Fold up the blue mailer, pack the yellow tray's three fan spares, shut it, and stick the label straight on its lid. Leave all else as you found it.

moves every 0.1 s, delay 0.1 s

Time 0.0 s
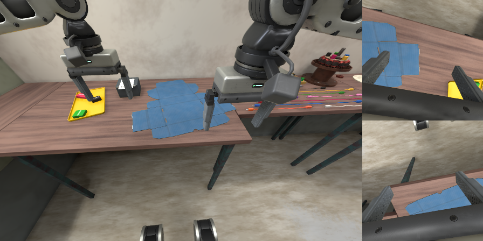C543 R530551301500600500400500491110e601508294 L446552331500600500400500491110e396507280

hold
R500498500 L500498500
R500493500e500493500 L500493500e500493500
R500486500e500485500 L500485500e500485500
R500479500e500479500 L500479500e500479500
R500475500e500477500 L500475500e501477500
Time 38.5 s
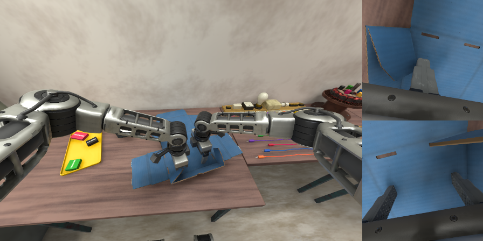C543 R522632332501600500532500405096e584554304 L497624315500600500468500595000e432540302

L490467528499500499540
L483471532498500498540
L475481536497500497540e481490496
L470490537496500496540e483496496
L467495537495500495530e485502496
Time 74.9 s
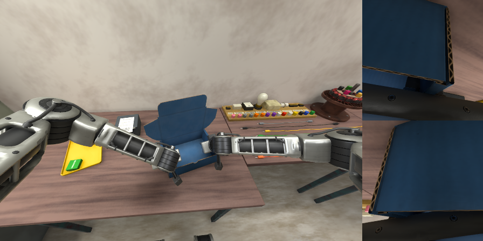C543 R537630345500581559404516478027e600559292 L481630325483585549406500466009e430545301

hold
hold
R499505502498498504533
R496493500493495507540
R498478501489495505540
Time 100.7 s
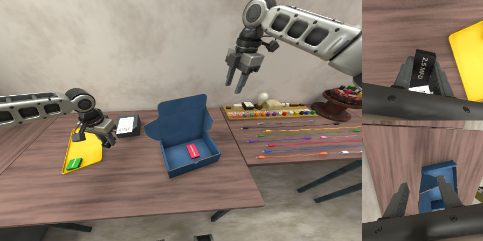C543 R550557357498600501533502406050e595519301 L426606327499600500402499518031e385530271

L543500479500480499500
L543500480499480500500
L545500481499481500500e516499519
L547500482500481500500
L550500490500483500500
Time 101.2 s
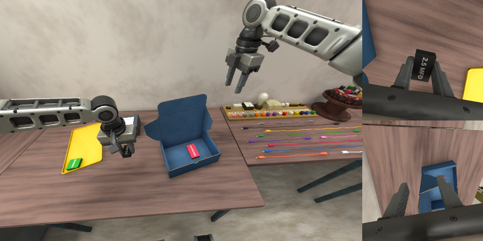C543 R550557357498600501533502406050e595519301 L452606315500600500402500478031e393531281

L552500499500487499500
L552500511500492499500e540502530
L551500520
L550499525500499500500
L549500526
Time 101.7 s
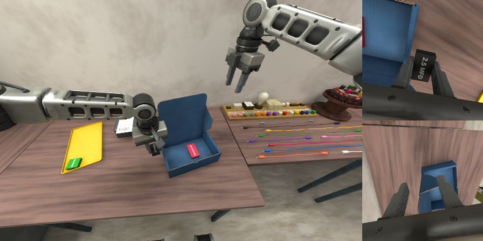C543 R550557357498600501533502406050e594519301 L477605320500600499406500466031e410532293

L546506524
L540513521
L524527513e530514505
L508540505
L499548501
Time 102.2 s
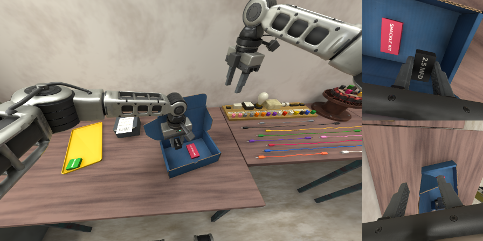C543 R550557357498600501533502406050e594519301 L496617330500600499406500465031e434540301

L499547500
L499535501
L499522500501500500514
L500509500
L500503500
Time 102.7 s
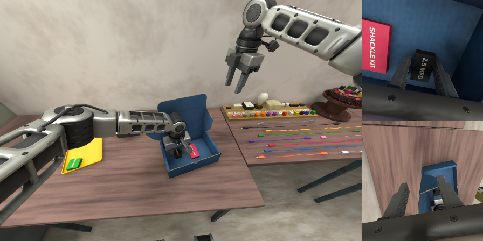C543 R550557357498600501533502406050e595519301 L496632331500600500406500466045e437550300

hold
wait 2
L500483500
L500462500e490476504
L500450500e490470505
L498453498499500500515e490473503
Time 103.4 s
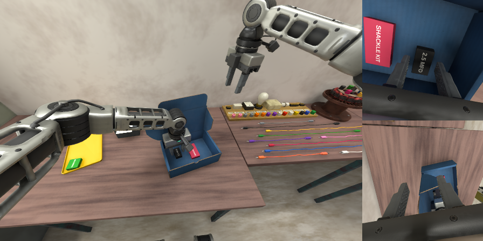C543 R550557357498600501533502406050e594519301 L496625330500600500406500466045e435545300

L490460495e483477500
L478469490e472480496
L466483482
L457495477
L453500475
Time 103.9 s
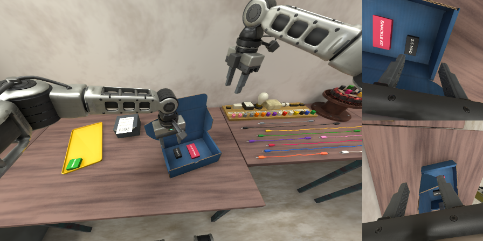C543 R550557357498600501533502406050e594519301 L485606325500600500406500466060e417533297

L452500476
L451501478e455495473
L450502480500501500500e458493470
L449502486
L448503492499502500500
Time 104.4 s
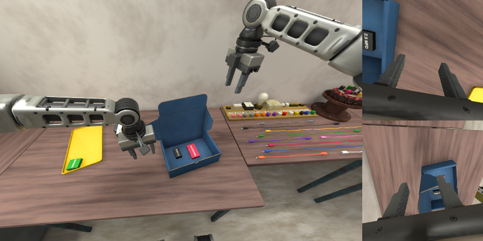C543 R550557357498600501533502406050e595519301 L462606314501600500406501466060e398532286

L447503498499503501500
L447504501500503501500
L447504502500503500500
L447504502500502500500e481496469
L446504503500502501500
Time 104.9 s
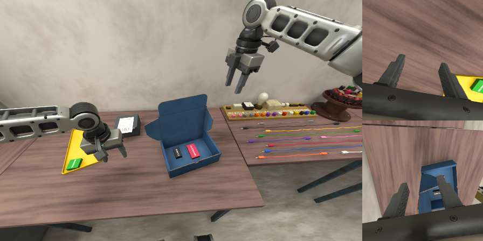C543 R550557357498600501533502406050e595519301 L433608312501600500404501471060e381531266

L447503504500503501500
L447504503500503500500
L447504502500503500500
L447504502500503500500
L447503503500503501500
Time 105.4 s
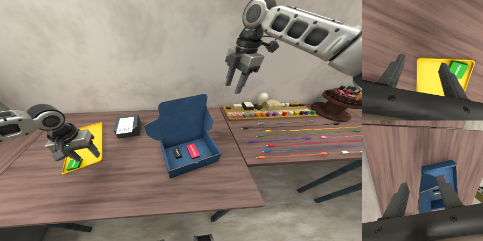C543 R550557357498600501533502406050e595519301 L405610313501600500403501475060e375531252

L447503503500503501500
L450503502500503500500
L469503501500502500500
L489501501
hold
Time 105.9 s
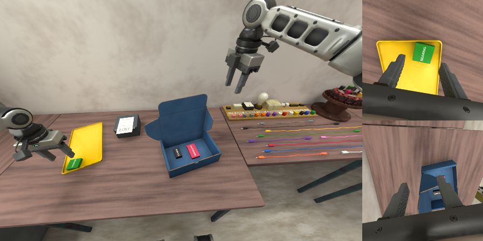C543 R550557357498600501533502406050e595519301 L379612314501600499402501480060e373532247

hold
hold
hold
L501513502500500500504
L500526503500499500500e503504511
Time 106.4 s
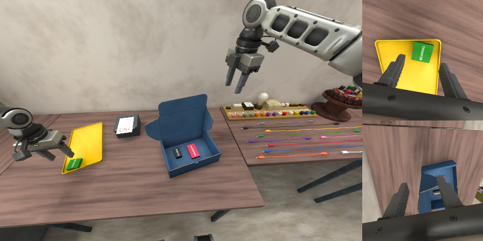C543 R550557357498600501533502406050e595519301 L379612314500600500402500480060e373532247

L499533503e505506515
L499529504
L500524501
L500518500
L500514501
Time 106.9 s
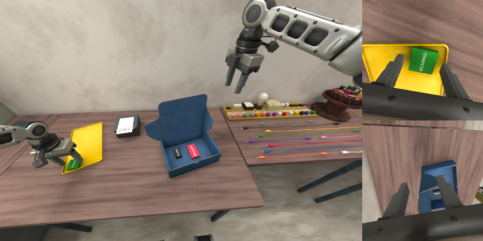C543 R550557357498600501533502406050e595519301 L379628316500600499402500479064e376536254

L499512500
L500508500
hold
hold
L500499500500500500497
hold
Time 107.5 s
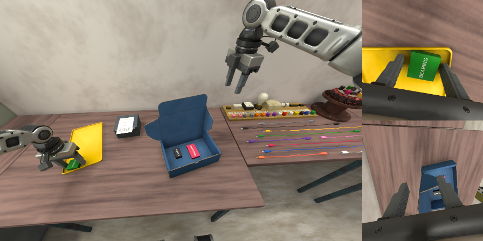C543 R550557357498600501533502406050e595519301 L379632316500600499402500479064e376538255

L500500500500499500497
L500500500500500500497
L500500500500500500497
L500500500500500500497
L500500500500500500497
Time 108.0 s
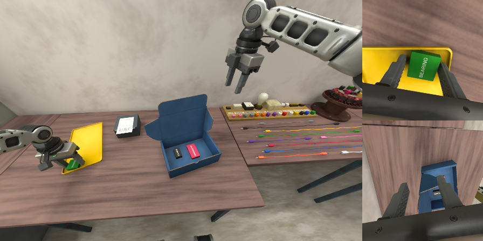C543 R550557357498600501533502406050e595519301 L379631316500600499402500479055e376538255

L500500500500500500497
L500500500500500500497
L500500500500500500497
L500500500500500500497
L500500500500500500497
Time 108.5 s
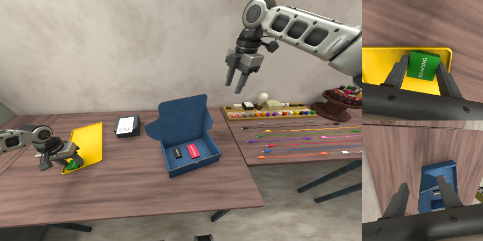C543 R550557357498600501533502406050e595519301 L379631316500600499402500479048e376538255

L500500500500500500497
hold
L500500500500500500497
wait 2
L500491500500500500497
L500480500
L500464500
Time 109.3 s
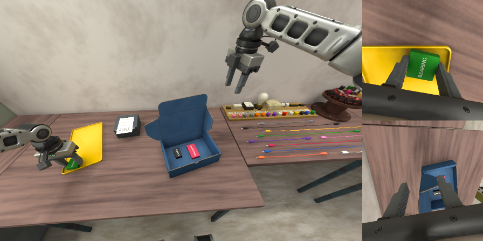C543 R550557357498600501533502406050e595519301 L379629316500600499402500479047e376537255

L502453500
L513452499500499500500
L526461498e497488493
L540477497500498500500e499492501
L550491497500497500500e502496508
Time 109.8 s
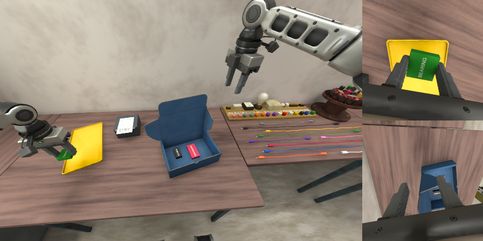C543 R550558357498600501533502406050e595519301 L387607315500600500403500478047e374531248

L554499496499497500500e504499514
L555500496499498500500e506499519
L554501496500498500500e508499522
L555500497500497499500
L555500497500497499500
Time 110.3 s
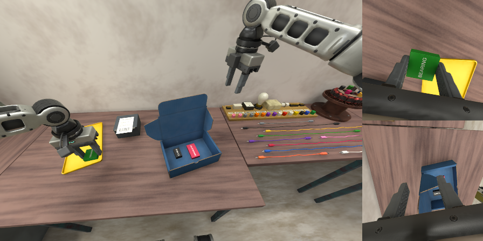C543 R550557357498600501533502406050e595519301 L419606313500600500404500472047e377530259

L554500496500497499500
L554500496500497500500
L554500497500497500500e523500535
L555500497e527498536
L554500498500498499500
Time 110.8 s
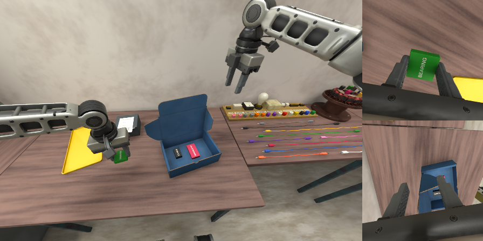C543 R550557357498600501533502406050e595519301 L448606312500600500405500468047e389530277

L554499501500498499500
L554500503500498500500
L554500505
L554500506e546504528
L554500507e546501524
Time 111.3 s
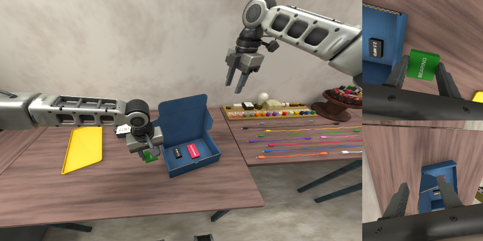C543 R550557357498600501533502406050e594519301 L474606313500600499406499465047e405533291

L553500508
L551504508
L545511506
L527526504
L509540502e515521500
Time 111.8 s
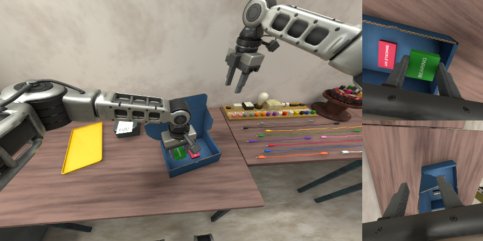C543 R550557357498600501533502406050e594519301 L500609317500600499406500466047e431536301

L499547501e506523497
L499545500e506524496
L499534500e504520496
L499521500500500500514e502512497
L500509500e501504499
